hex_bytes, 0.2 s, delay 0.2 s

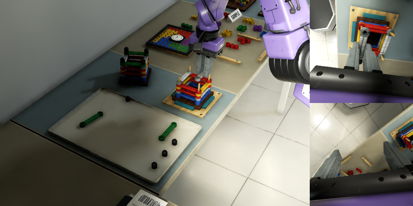R 388 581 1132, 0 100 0, -88 0 -48, 94. L 154 715 1074, -1 100 0, -83 -1 56, 14. Base. Camera 1622, 0 62 79, 100 0 0

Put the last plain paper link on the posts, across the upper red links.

800800800800800800000800800800800800800E5D800800800
